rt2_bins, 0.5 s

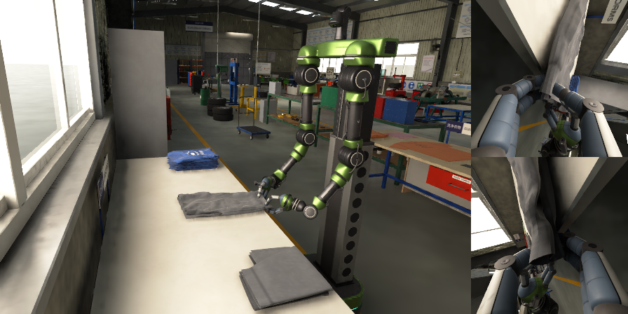R 406 -66 19, 66 64 -39, -28 -26 -92, 1, tips 0 -9 142, 12 9 144, -12 9 145. L 406 49 18, 67 -64 -38, 28 -26 92, 0, tips 0 8 142, 12 -10 145, -12 -9 144. Base. Camera 1069 1465 746, -30 -91 -28, -95 31 3

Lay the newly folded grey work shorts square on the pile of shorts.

0 135 128 151 127 135 128 255 128 128 128 128 128 128 128 128 128 135 128 151 129 136 128 255 128 128 128 128 128 128 128 128 128 128 128 128
